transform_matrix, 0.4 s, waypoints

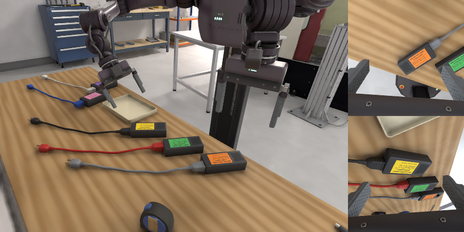R 466 -230 126, 1 59 -81, -88 38 27, 110. L 555 197 236, 0 0 -100, 0 -100 0, 110. Base. Camera 1008 268 472, -75 -42 -50, -51 86 4
right matrix: -0.471 -0.882 0.006 0.466 -0.712 0.384 0.588 -0.230 -0.521 0.272 -0.809 0.126; gripper: 0.110
left matrix: 1.000 0.000 -0.002 0.555 0.000 -1.000 0.001 0.197 -0.002 -0.001 -1.000 0.236; gripper: 0.110
base: 0.000 0.000 0.000

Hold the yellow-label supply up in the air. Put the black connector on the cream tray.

right matrix: -0.048 -0.995 -0.090 0.476 -0.883 0.000 0.470 -0.188 -0.468 0.102 -0.878 0.104
left matrix: 1.000 0.000 -0.001 0.555 0.000 -1.000 0.000 0.197 -0.001 0.000 -1.000 0.236
